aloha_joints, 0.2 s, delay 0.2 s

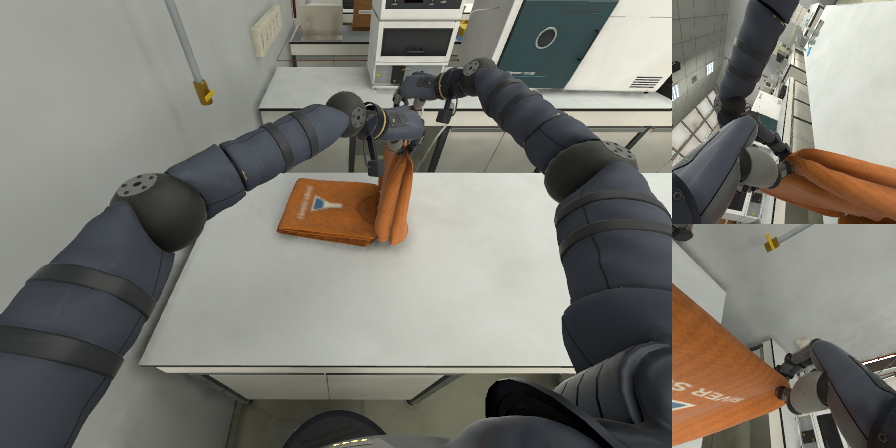R joints 86 44 -75 44 116 -42 -73, 789 -396 344, 56 -7 -82, 58 74 33, 0, tips 13 40 123, 26 53 125, 10 57 129, -13 47 122, -27 49 109. L joints 88 -14 -84 51 98 -31 -44, 596 -316 345, 43 -37 -82, 11 93 -36, 1, tips 14 -38 124, 21 -54 126, 9 -54 128, -13 -47 122, -28 -49 109. Torso joints 864. Base. Head -15 48. Camera 127 -21 673, 65 -17 -74, -26 -97 0
[1.539, -0.247, -1.467, 0.882, 1.709, -0.539, -0.773, 0.01, 0.014, -0.038, 0.124, 0.021, -0.054, 0.126, 0.009, -0.054, 0.128, -0.013, -0.047, 0.122, -0.028, -0.049, 0.109, 1.493, 0.775, -1.310, 0.769, 2.027, -0.737, -1.282, 0.00, 0.013, 0.040, 0.123, 0.026, 0.053, 0.125, 0.010, 0.057, 0.129, -0.013, 0.047, 0.122, -0.027, 0.049, 0.109, 0.864, 0.000, 0.000, 0.000, -0.261, 0.838]

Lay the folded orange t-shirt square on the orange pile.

[1.523, -0.172, -1.469, 0.947, 1.693, -0.548, -0.777, 0.00, 0.019, -0.075, 0.104, 0.019, -0.033, 0.116, 0.005, -0.038, 0.119, -0.012, -0.047, 0.122, -0.028, -0.048, 0.109, 1.475, 0.734, -1.318, 0.783, 1.992, -0.674, -1.229, 0.00, 0.020, 0.072, 0.106, 0.020, 0.038, 0.117, 0.005, 0.037, 0.119, -0.013, 0.047, 0.122, -0.027, 0.049, 0.109, 0.864, 0.000, 0.000, 0.000, -0.258, 0.838]
